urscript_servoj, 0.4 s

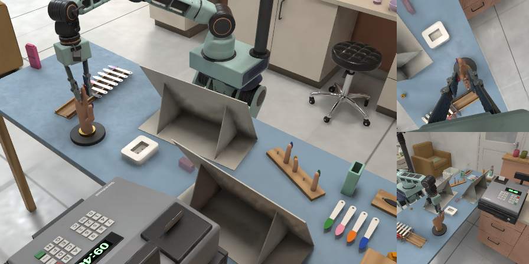R joints 46 63 77 62 124 -90 -65, 630 -135 214, 2 9 -100, 98 -20 0, 28. Torso joints 330. Base. Camera 1279 861 998, -61 -46 -65, -62 78 2
servoj([0.8061, 1.0979, 1.3475, 1.0808, 2.1701, -1.5742, -1.1403])
rq_move(203)
set_torso([0.330])
set_base([0.000, 0.000, 0.0000])

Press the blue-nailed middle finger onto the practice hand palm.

servoj([0.7817, 0.9925, 1.3769, 1.0508, 2.2476, -1.6529, -0.9710])
set_base([0.000, 0.000, -0.0001])
